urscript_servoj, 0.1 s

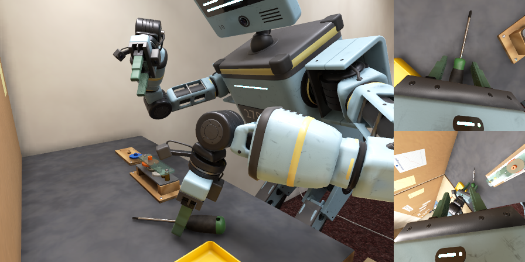R joints 102 11 -35 105 -113 99 101, 527 14 284, 34 63 -70, -33 -61 -72, 46. L joints 91 58 -64 119 -110 76 19, 503 229 21, 29 -23 -93, -63 -78 0, 56. Torso joints 359. Base. Camera 658 641 322, -41 -88 -25, -91 42 -2
servoj([1.7738, 0.1851, -0.6032, 1.8322, -1.9791, 1.7213, 1.7551]) # right
rq_move(148) # right
servoj([1.5866, 1.0082, -1.1256, 2.0828, -1.9254, 1.3352, 0.3276]) # left
rq_move(124) # left
set_torso([0.359])
set_base([0.000, 0.000, 0.0000])

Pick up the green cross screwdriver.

servoj([1.5840, 1.0097, -1.1259, 2.0847, -1.9279, 1.3326, 0.3278]) # left
